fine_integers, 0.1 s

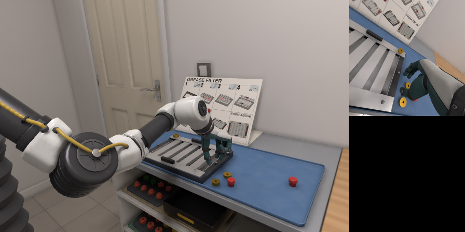R 492 -548 917, 0 -1 -100, 88 -48 0, 33, tips 15 22 124, 24 70 125, 6 71 126, -10 40 66, -21 39 60. Base. Camera -164 -690 1284, 88 37 -30, 36 -93 -7
49153,-54819,91690,26990,15976,-38,3327,1466,2249,12437,2350,7031,12525,595,7120,12571,-980,3991,6587,-2142,3880,5985,0,0,0

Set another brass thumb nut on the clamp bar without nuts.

48523,-58047,90686,25974,17601,-24,3370,1466,2192,12438,2348,7027,12523,591,7187,12529,-984,4040,6566,-2119,3880,5995,2,8,-5
